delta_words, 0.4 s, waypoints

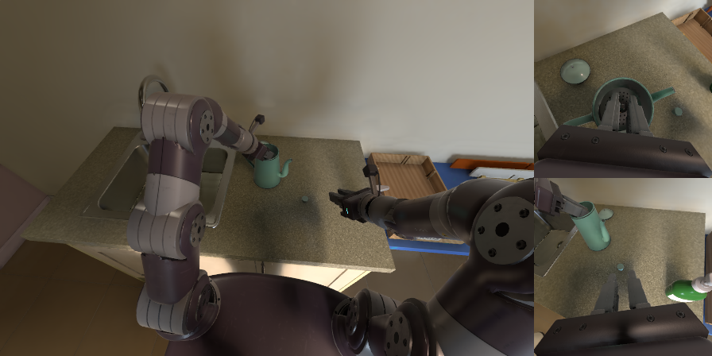R 210 519 344, -28 67 69, 93 0 38, 21. L 2 563 564, 47 77 43, 68 0 -73, 17. Base. Camera 708, 0 78 62, 100 0 0

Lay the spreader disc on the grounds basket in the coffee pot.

R right 0 L left 1 down 1 tipaway 0 open 15 B500500500
